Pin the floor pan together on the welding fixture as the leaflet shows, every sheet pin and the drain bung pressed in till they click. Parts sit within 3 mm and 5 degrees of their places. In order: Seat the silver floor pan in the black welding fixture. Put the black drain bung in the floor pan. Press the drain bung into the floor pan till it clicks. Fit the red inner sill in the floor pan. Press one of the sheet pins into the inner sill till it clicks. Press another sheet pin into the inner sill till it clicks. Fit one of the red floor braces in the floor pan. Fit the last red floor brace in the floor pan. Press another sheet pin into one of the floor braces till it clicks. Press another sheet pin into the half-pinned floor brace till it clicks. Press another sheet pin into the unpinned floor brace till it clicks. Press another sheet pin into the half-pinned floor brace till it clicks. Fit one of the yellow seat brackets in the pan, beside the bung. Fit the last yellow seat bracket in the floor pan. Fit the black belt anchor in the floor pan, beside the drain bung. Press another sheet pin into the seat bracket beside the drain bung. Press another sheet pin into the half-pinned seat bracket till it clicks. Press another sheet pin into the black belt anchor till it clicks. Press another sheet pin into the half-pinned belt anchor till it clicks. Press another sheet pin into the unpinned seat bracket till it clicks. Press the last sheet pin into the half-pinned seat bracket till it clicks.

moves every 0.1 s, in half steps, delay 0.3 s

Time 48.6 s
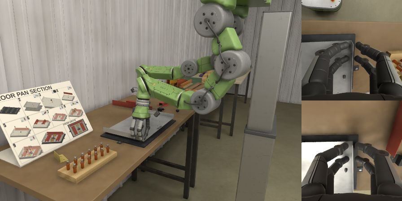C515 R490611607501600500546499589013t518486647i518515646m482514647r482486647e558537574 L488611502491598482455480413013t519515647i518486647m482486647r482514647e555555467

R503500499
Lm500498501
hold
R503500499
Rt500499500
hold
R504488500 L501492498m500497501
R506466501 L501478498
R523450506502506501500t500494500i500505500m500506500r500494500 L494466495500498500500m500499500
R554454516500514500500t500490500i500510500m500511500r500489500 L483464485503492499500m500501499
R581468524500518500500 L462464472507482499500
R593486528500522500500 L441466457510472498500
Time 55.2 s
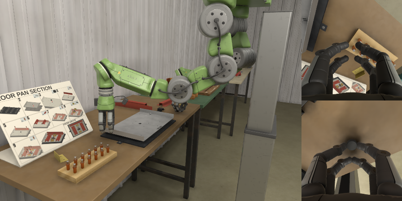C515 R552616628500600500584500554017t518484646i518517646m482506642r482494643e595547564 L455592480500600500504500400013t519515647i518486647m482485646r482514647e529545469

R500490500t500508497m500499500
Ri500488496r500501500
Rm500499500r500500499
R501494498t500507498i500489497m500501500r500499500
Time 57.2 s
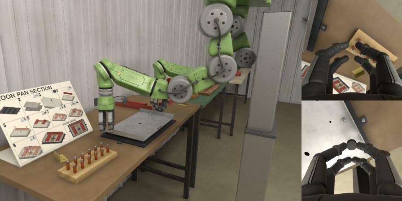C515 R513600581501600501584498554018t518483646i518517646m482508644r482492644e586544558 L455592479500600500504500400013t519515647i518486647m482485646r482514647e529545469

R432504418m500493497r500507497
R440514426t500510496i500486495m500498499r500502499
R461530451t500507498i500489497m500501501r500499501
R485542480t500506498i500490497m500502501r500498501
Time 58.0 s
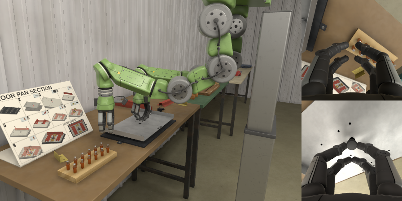C515 R489608551501600501584499554018t518484647i518518647m482508644r482492644e566544552 L454592479500600500504500400013t519515647i518486647m482485646r482514647e529545469

Rt500506498i500491497m500499500r500501500
Ri500492497m500499499r500501499
R501500503t500505499i500493498m500501500r500499500
Rt500504499i500495499
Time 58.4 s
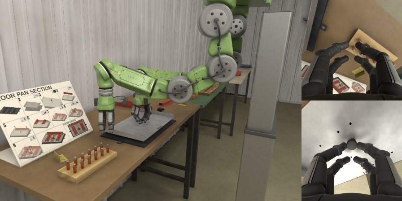C515 R489608551500600500584500554019t518483647i518518647m482511645r482488645e566544552 L455592479500600500504500400013t519515647i518486647m482485646r482514647e529545469

Rm500503501r500497501
Rt500503499i500495498
Ri500496498m500502501r500498501
hold
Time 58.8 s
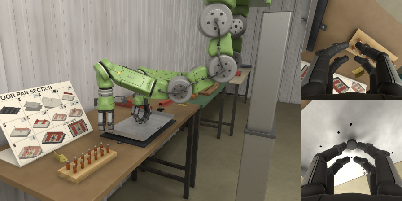C515 R489608552500600500584500554019t518483647i518518647m482511645r482488645e566544552 L455592479500600500504500400013t519515647i518486647m482485646r482514647e529545469

R504502502i500496499
R505506504
R505508504
R504506500
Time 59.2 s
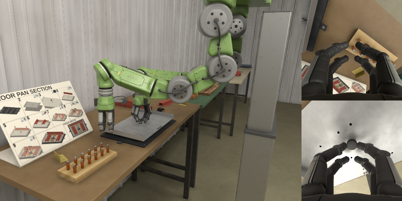C515 R489608552500600500584500554019t518483647i518518647m482513646r482486646e566544552 L455592479500600500504500400013t519515647i518486647m482485646r482514647e529545469

R503506497r500499500
R503506497t500502499m500501500
R503504499
R502504501
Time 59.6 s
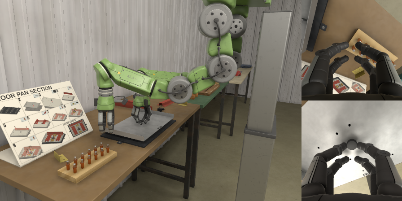C515 R489610552500600500584500554019t518483647i518519647m482514646r482486646e566545553 L455592479500600500504500400013t519515647i518486647m482485646r482514647e529545469

R504504502t500505498i500492497m500497499r500503499
R504502502t500507498i500489496m500494498r500506498
Rt500508497i500488496m500492497r500508497
Rt500509497i500488496
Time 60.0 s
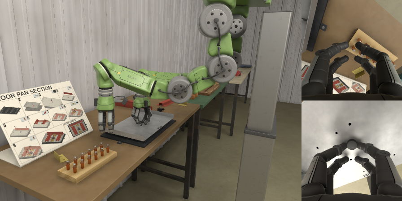C515 R489611552500600500584500554020t518483647i518519647m482514646r482485646e566545552 L455592479500600500504500400013t519515647i518486647m482485646r482514647e529545469

Rt500508497i500489496m500497499r500503499
Rt500504499i500494498m500501500r500499500
Rt500499500i500500501m500502501r500498501
Ri500501500m500503501r500497501
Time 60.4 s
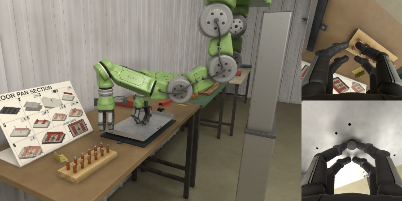C515 R489612552500600500584500554018t518484647i518518647m482508643r482492644e566545553 L455592479500600500504500400013t519515647i518486647m482485646r482514647e529545469

Rt500498500i500502500m500504501r500496501
Rt500498500i500503500
Rt500497500i500503500m500504500r500496500
Rt500491500i500509500m500511501r500489501
Rt500490500i500510500m500512502r500489502
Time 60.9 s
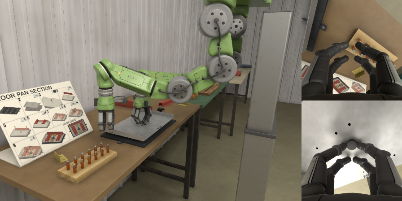C515 R489612552500600500584500554021t518482647i518519647m482510644r482490644e566545553 L455592479500600500504500400013t519515647i518486647m482485646r482514647e529545469

Rt500491500i500510500m500510502r500490502
Rt500494500i500508500m500506501
Rt500497500r500496500
Rt500501500i500501500m500503500
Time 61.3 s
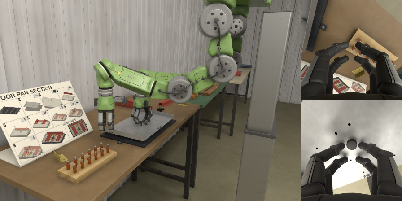C515 R489612552500600500584500554036t518474647i518526646m482521646r482479646e567545553 L455592479500600500504500400013t519515647i518486647m482485646r482514647e529545469

Rt500503499i500496499m500497499r500502499
Rt500509498i500487498m500489497r500511497
Rt500513496i500480495m500481494r500519494
R502492501t500513497i500481495r500517495
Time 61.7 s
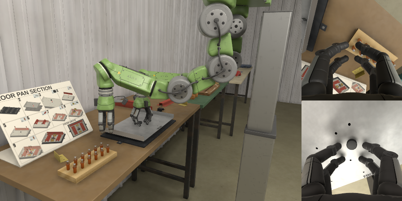C515 R489612552500600500584500554045t518471647i518531646m482524646r482475646e566545553 L455592479500600500504500400013t519515647i518486647m482485646r482514647e529545469

R501478503t500496502i500505502m500511503r500490503
R501474503500502500500t500493503i500507503m500506505r500493505
Rm500504505r500496505
Rm500496501r500502501
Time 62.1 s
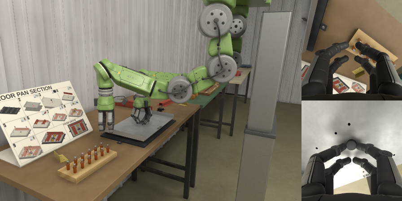C515 R489610552500600500584500554020t518481644i518517644m482510642r482491642e567545553 L455592479500600500504500400013t519515647i518486647m482485646r482514647e529545469

Rm500496500r500504500
Rt500501500i500499500m500499499r500502499
Rt500506498i500492498m500492497r500508497
Rt500502500i500499500m500498500r500501500
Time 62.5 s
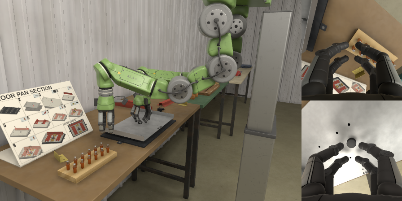C515 R489608552500600500585500553032t518475646i518523646m482515647r482485647e566544553 L455592479500600500504500400013t519515647i518486647m482485646r482514647e529545469

Rt500506501i500495501m500498501r500502501
Rt500509501i500492501
Ri500493500m500501500r500499500
Rt500505498i500492497m500491497r500509497
Rt500502500i500499500m500499500r500501500
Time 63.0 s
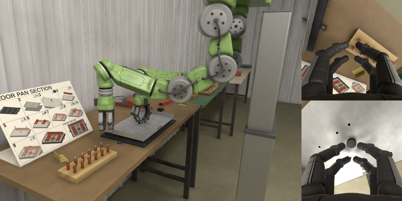C515 R489608552500600500585500553023t518480647i518519646m482511646r482489646e566544553 L455592479500600500504500400013t519515647i518486647m482485646r482514647e529545469

Rt500502500i500498500m500498500r500502500
Rt500507498i500492497m500494497r500506497
Rt500501500i500500501m500503501r500498501
Rt500501500i500499500m500499500r500501500
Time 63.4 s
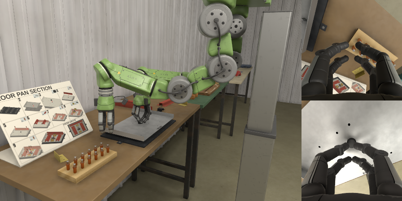C515 R489608552500600500585500553008t518488646i518512645m482508646r482492645e566544553 L455592479500600500504500400013t519515647i518486647m482485646r482514647e529545469

R502504501t500504499i500494498m500492497r500508497
R504512502t500499501i500501501m500502501r500498501
R505516503m500504501r500496501
R508522502t500496502
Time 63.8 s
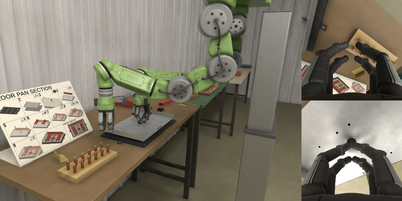C515 R489608552500600500585500553003t518491646i518509645m482508646r482492646e566544553 L455592479500600500504500400013t519515647i518486647m482485646r482514647e529545469

R510526502t500495503
Rt500494502i500505503
Rt500493503i500505503
Ri500506504
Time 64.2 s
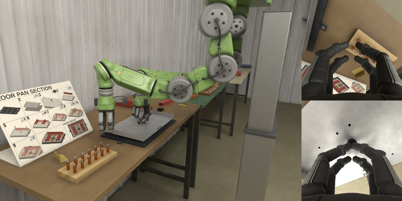C515 R489610552499600501585501553000t518493645i518507644m482510646r482490646e567545553 L455592479500600500504500400013t519515647i518486647m482485646r482514647e529545469

Rt500492504i500507504
R507518503
R504510502t501491505i500509505
R502502501t501490505i500510505
R504496502i500510505
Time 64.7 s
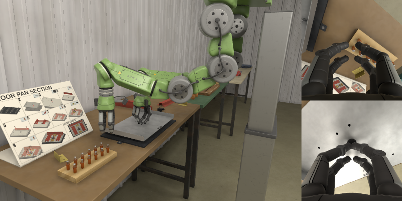C515 R489610552498600501585501553000t518493644i518507644m482511646r482489646e567545553 L455592479500600500504500400013t519515647i518486647m482485646r482514647e529545469

R504494502t500492500i500516504m500506500r500494500
R506496501t499493498i500523502m500511500r500489500
Rt499494498i500519500m500512500r500488500
Ri500505497 L504498500
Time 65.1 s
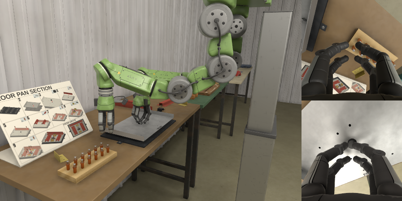C515 R489609552500600500585500553012t519483649i518511648m482511646r482489646e566544553 L454592479501600500504500400013t519515647i518486647m482485646r482514647e529545469

Ri500496497
hold
R502504501
R502510501i500498500
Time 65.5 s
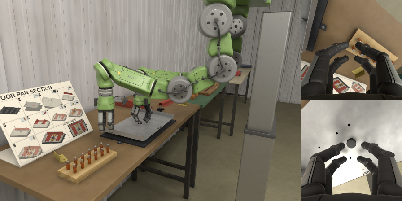C515 R489609552500600500585500553036t518477647i518528648m482522646r482477646e566544553 L455592479500600500504500400013t519515647i518486647m482485646r482514647e529545469

R502514501
R503512499
R504508500
hold
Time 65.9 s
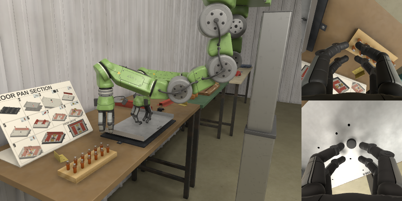C515 R489610552500600500585499553032t518477647i518524646m482523646r482477646e566545553 L454592479500600500504500400013t519515647i518486647m482485646r482514647e529545469

hold
R502502501t500500499
Rt500506499i500496500m500495500r500504500
Rt500505500
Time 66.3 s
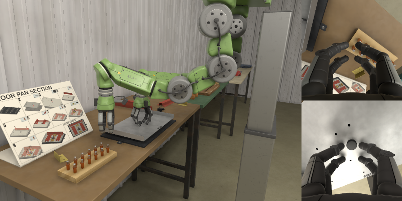C515 R489612552500600500585500553031t518477647i518523646m482523646r482477646e566545553 L455592479500600500504500400013t519515647i518486647m482485646r482514647e529545469

Ri500496500r500504500
Rt500504500i500496500m500495500r500504500
Ri500496500r500504500
Rt500501500i500499500m500499500r500501500
Rt500506498i500491497m500492497r500508497
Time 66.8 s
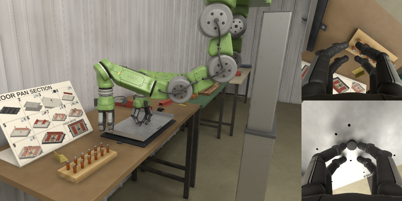C515 R489612552500600500585500553023t518481647i518520646m482519646r482480646e566545553 L455592479500600500504500400013t519515647i518486647m482485646r482514647e529545469

Rt500512495i500482493m500484493r500516493
Rt500516493i500478490m500480491r500520491
Rr500514494
Rt500516494i500477491r500510496
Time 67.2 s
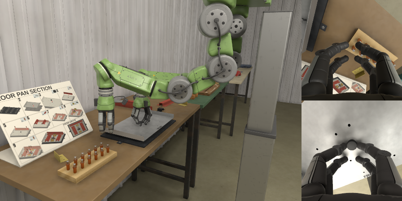C515 R489612552500600500585500553020t518483647i518519646m482515646r482483646e566545553 L455592479500600500504500400013t519515647i518486647m482485646r482514647e529545469

hold
Rr500510496
Ri500478491m500490496
Rt500514494i500480492m500492497r500507497
R504498502t500512495i500483493m500495498r500504498
R504494502t500510496i500485495m500497499r500502499
Rt500509496i500487495m500498499
R502494501t500509497m500499500r500501500
Ri500488496
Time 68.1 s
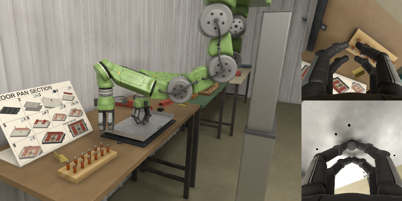C515 R489612552500600500585500553017t518484646i518517646m482506642r482494642e566545553 L455592479500600500504500400013t519515647i518486647m482485646r482514647e529545469

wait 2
R502498501t500507497i500491496m500501500r500499500
R502502501t500505499i500494498r500498501
Rt500502499i500498499r500499500
Rt500499500i500500501
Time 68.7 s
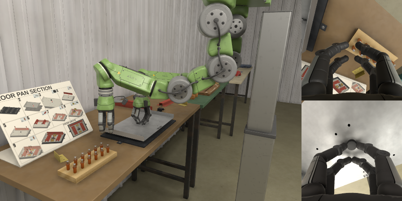C515 R489611552501600500585500553018t518484647i518517647m482506643r482492643e566545553 L455592479500600500504500400013t519515647i518486647m482485646r482514647e529545469

Rt500498500i500501500m500501500
Rt500498500i500501500m500502500r500498500
Rt500497500i500502500m500503500r500497500
Rt500494500i500506500m500508501r500492501
Rt500492500i500508500m500512502r500489502
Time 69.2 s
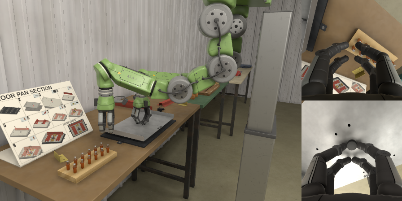C515 R489611552500600500585500553021t518482647i518519647m482508643r482491643e566545553 L455592479500600500504500400013t519515647i518486647m482485646r482514647e529545469

R504500500t500492500i500509500m500512503r500489503
Ri500507500m500509503
Rr500495502
Rt500501500i500499500m500503501r500497501
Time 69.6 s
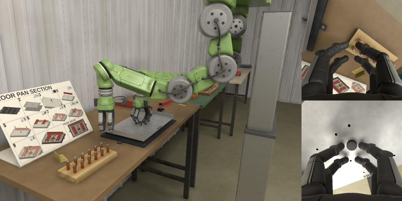C515 R489612552500600500585500553035t518474647i518525647m482518645r482481645e566545553 L455592479500600500504500400013t519515647i518486647m482485646r482514647e529545469

Rt500505499i500492499m500495499r500505499
Rt500512497i500483496m500486495r500514495
Rt500516495i500477492m500479492r500522492
R502496501t500498501i500503501m500507501r500493501
R502482501i500509503r500486504
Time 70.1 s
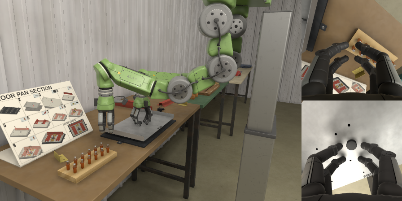C515 R489612552500600500585500553033t518475646i518524646m482521646r482479646e566545553 L455592479500600500504500400013t519515647i518486647m482485646r482514647e529545469

R502464501t500492503i500510503
R503450499t500497501i500505501
R503440499i500501500
R502444501i500499500
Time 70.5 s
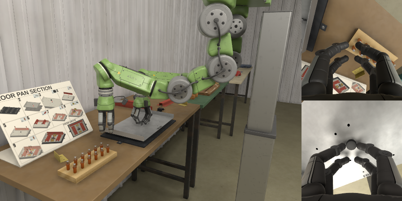C515 R489610552500600500585500553027t518478646i518521646m482518645r482482645e566545553 L455592479500600500504500400013t519515647i518486647m482485646r482514647e529545469

R502458501
R502476501
hold
hold
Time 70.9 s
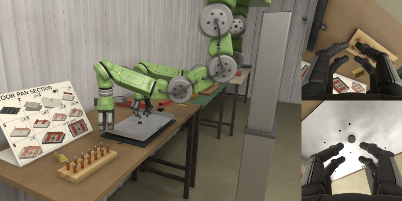C515 R489598552500600500585500553034t518475647i518525647m482524646r482476646e566541553 L455592479500600500504500400013t519515647i518486647m482485646r482514647e529545469

hold
B501498504
B505492516
B511483533
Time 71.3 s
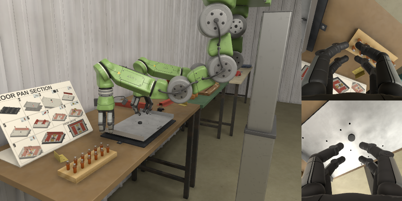C515 R489596552500600500585500553034t518475647i518525647m482524646r482476646e566540553 L454592479500600500504500400013t519515647i518486647m482485646r482514647e529545469

B517475549
B521470560
B524468566
B524467566
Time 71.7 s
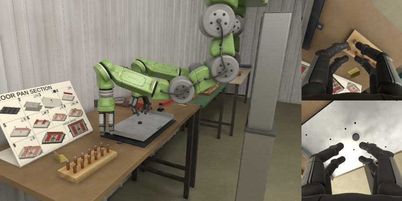C515 R485596550500600501581500559034t518475647i518525647m482524646r482476646e563540555 L456592474500600501510501401013t519515647i518486647m482485646r482514647e531545470

B521470561
B518475552
B513482538
B507490521
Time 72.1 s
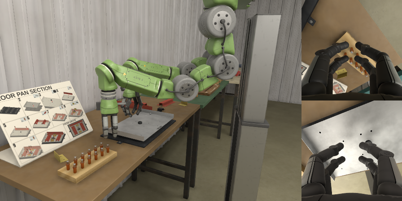C515 R474596546500600500568500573034t518475647i518525647m482524646r482476646e550540564 L460592466500600500529500404013t519515647i518486647m482485646r482514647e534545475

hold
hold
hold
hold
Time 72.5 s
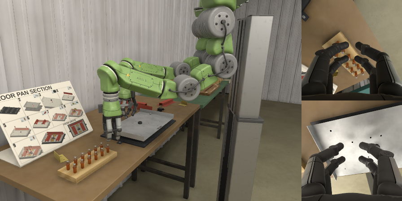C515 R470596541500600500561500579034t518475647i518525647m482524646r482476646e542540568 L463592461500600500538500408013t519515647i518486647m482485646r482514647e537545477

hold
hold
hold
hold
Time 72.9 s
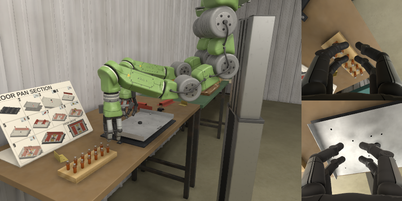C515 R470596541500600500561500579034t518475647i518525647m482524646r482476646e542540568 L463592460500600501538500408013t519515647i518486647m482485646r482514647e537545477

hold
R502476510
R502460525t500504500i500497500m500498501r500502501
R502472558500498500500t500506500i500495500m500496501r500504501
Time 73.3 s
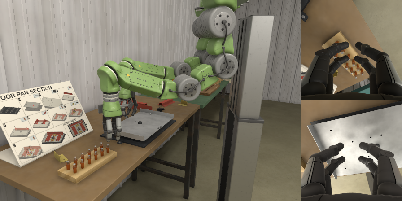C515 R470596541500600500561500579034t518475647i518525647m482524646r482476646e542540568 L463592461500600500538500408013t519515647i518486647m482485646r482514647e537545477

R500494590500496500500i500495500m500495500r500505500
R500506604500494500500t500506500i500494500m500494500r500506500
R500508606500494500500t500502499i500497499m500497499r500504499
R500508604501494498500t500507498i500490497m500490497r500511497
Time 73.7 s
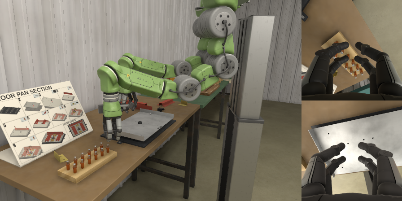C515 R470591550500600500560500580026t518479647i518521647m482522647r482478647e543539571 L463592460500600500538500408013t519515647i518486647m482485646r482514647e537545477

R499508601t500502499i500497499m500497499r500503499
R499510603502496501500t500507498i500490497m500490497r500510497
R500508604502494501500t500498501i500503501m500502501r500497501
R500508604502494501500i500503502
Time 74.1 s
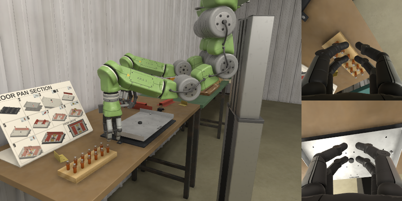C515 R469593572500600499557500582013t518485646i518514645m482515645r482486645e545539578 L463592461500600500538500408013t519515647i518486647m482485646r482514647e537545477

R500508604502496501500m500505502r500495502
R500508604502496501500
R499508603502494501500i500501500
R499508603
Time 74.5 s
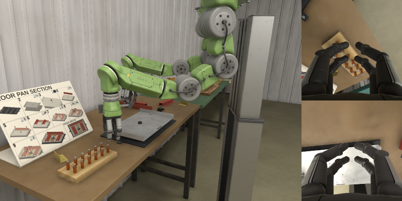C515 R468595598500600499553500585014t518485646i518515646m482515646r482485646e544539586 L463592461500600500538500408013t519515647i518486647m482485646r482514647e537545477

R499508601502496501500
R499506601502494501500
R499506601502494501500
R499508601502496501500
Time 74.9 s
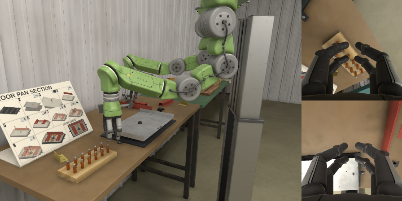C515 R467597620500600499550501586016t518484646i518516647m482516646r482484647e540537594 L463592461500600500538500408013t519515647i518486647m482485646r482514647e537545477

R499510597502496501500
R500516575502496501500
R501520551
R502514525
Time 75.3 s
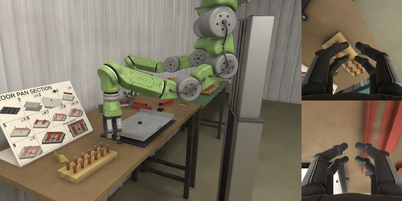C515 R467599642500600499547500588016t518484646i518516647m482516646r482484647e534534604 L463592461500600500538500408013t519515647i518486647m482485646r482514647e537545477

hold
R502498496
hold
hold
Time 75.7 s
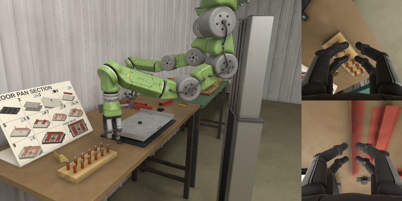C515 R466603649500600500546500589016t518484646i518516647m482516646r482484647e532534608 L463592461500600500538500408013t519515647i518486647m482485646r482514647e537545477

hold
hold
R502498496
hold
hold
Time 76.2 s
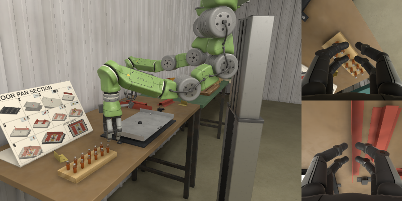C515 R466603649500600500546500589016t518484646i518516647m482516646r482484647e532534608 L463592461500600500538500408013t519515647i518486647m482485646r482514647e537545477

hold
R505524498
R507548499498502499500
R504546500
